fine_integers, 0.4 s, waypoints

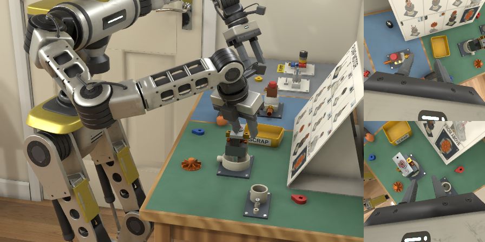R 539 -118 152, 9 44 -89, 98 -20 0, 38. L 430 257 186, 52 -16 -84, -29 -96 0, 52. Base. Camera 944 -1324 753, -39 82 -42, 90 43 1
53865,-11793,15155,-21652,-17757,-5153,3753,43019,25736,18570,29008,-4366,8597,5210,0,0,0

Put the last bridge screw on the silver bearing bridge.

59208,-18648,12483,-21565,-19745,-3231,3353,43019,25736,18567,29006,-4368,8594,5210,-18,-1,1
